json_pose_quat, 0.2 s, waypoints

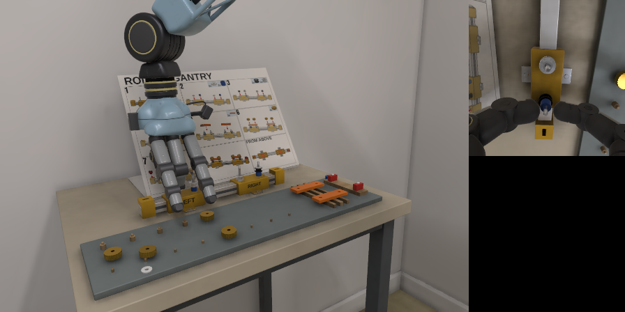R 861 -339 50, 0 1 -100, -63 77 1, 14, tips 0 -20 158, 30 119 162, 0 18 160, -30 119 162. Camera 618 261 272, 18 -95 -26, -98 -17 -5
{"arm": {"position": [0.861, -0.339, 0.050], "rotation": [0.001, 0.337, -0.941, -0.004], "gripper": 0.014, "thumb": [0.000, -0.020, 0.158], "index": [0.030, 0.119, 0.162], "middle": [0.000, 0.018, 0.160], "ring": [-0.030, 0.119, 0.162]}}

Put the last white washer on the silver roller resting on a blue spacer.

{"arm": {"gripper": 0.015, "thumb": [0.000, -0.021, 0.158], "index": [0.030, 0.123, 0.158], "ring": [-0.030, 0.124, 0.158]}}
